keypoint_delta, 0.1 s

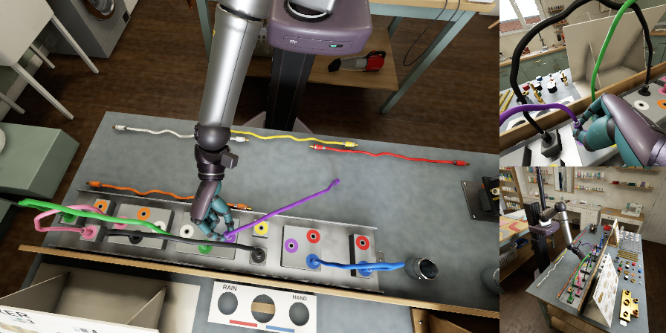R -54 557 80, 49 68 -54, -74 0 -68, 2, tips 18 34 124, 16 58 125, 7 45 63, -11 43 55, -23 42 51. Base. Camera 1506, 1 91 42, 100 -1 0

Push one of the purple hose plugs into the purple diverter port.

R500500500497500497503500503t501517494i503485494m500501499r500501499l501500499 B500500500
